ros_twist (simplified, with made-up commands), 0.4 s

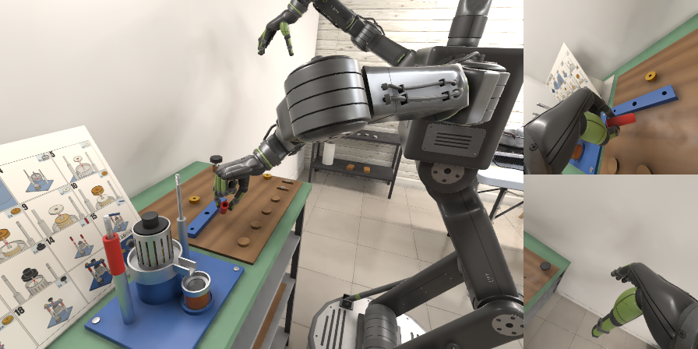R 548 -221 415, 0 0 -100, 100 0 0, 96, tips 15 -12 123, 21 106 124, 4 106 125, -13 107 122, -28 104 102. L 478 301 74, 15 25 -96, -87 -42 -25, 5, tips 15 -33 124, 16 -60 125, 6 -45 63, -10 -42 56, -22 -42 51. Base. Camera 193 816 416, 32 -85 -41, -93 -37 4

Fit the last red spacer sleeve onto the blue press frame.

right_twist: {linear: {x: 0.000, y: 0.000, z: 0.000}, angular: {x: 0.00, y: 0.00, z: 0.00}}
right_gripper: {position: 0.096}
right_thumb: {thumb_x: 0.000, thumb_y: 0.000, thumb_z: 0.000}
right_index: {index_x: 0.000, index_y: 0.000, index_z: 0.000}
right_middle: {middle_x: 0.000, middle_y: 0.000, middle_z: 0.000}
right_ring: {ring_x: 0.000, ring_y: 0.000, ring_z: 0.000}
right_little: {little_x: 0.000, little_y: 0.000, little_z: 0.000}
left_twist: {linear: {x: 0.001, y: -0.004, z: 0.000}, angular: {x: 0.54, y: 0.24, z: -0.34}}
left_gripper: {position: 0.000}
left_thumb: {thumb_x: 0.002, thumb_y: 0.000, thumb_z: 0.000}
left_index: {index_x: 0.000, index_y: 0.000, index_z: 0.000}
left_middle: {middle_x: 0.000, middle_y: 0.000, middle_z: 0.000}
left_ring: {ring_x: 0.000, ring_y: 0.000, ring_z: 0.000}
left_little: {little_x: 0.000, little_y: 0.000, little_z: 0.000}
cmd_vel: {linear: {x: 0.000, y: 0.000}, angular: {z: 0.000}}
